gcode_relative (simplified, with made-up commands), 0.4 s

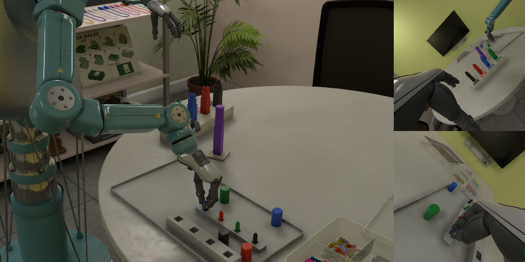R 217 -600 41, 0 0 -100, 14 -99 0, 1, tips 14 36 125, 21 52 126, 4 54 125. L 592 103 234, 4 -26 -97, -17 95 -26, 96, tips 15 12 123, 21 -106 124, 4 -106 125. Base. Camera -444 -1375 747, 56 69 -45, 78 -62 2

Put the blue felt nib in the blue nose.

T1 G91 G1 X3.1 Y6.8 Z26.9 A0.0 B0.0 C1.5 S0.0
T1 M100 (index) -0.6 0.9 -0.5
